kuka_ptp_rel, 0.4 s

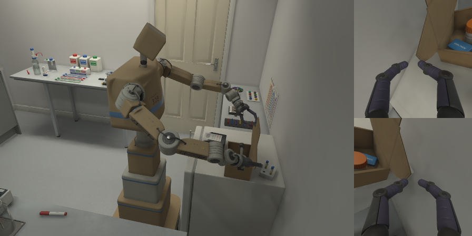R joints 63 33 -54 48 -40 8 107, 670 -260 203, 68 54 -50, 74 -51 45, 21, tips 0 -19 146, 0 19 147. L joints 62 16 -34 36 -46 -5 87, 686 168 203, 65 -57 -50, -76 -45 -47, 21, tips 0 19 146, 0 -18 147. Torso joints 621. Base. Camera 444 -1260 991, -15 86 -49, 98 20 4

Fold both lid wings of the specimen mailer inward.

R: PTP_REL {A1 -1.67, A2 -2.93, A3 0.72, A4 2.53, A5 2.08, A6 -4.44, A7 0.92}
R: GRIP(6.1)
R: SET_thumb({thumb_x 0.0, thumb_y 5.6, thumb_z 0.0})
R: SET_index({index_x 0.0, index_y -4.9, index_z 0.1})
L: PTP_REL {A1 -1.94, A2 -2.97, A3 0.11, A4 2.83, A5 2.89, A6 -3.26, A7 0.93}
L: GRIP(4.1)
L: SET_thumb({thumb_x 0.0, thumb_y -5.6, thumb_z 0.0})
L: SET_index({index_x 0.0, index_y 5.9, index_z 0.1})
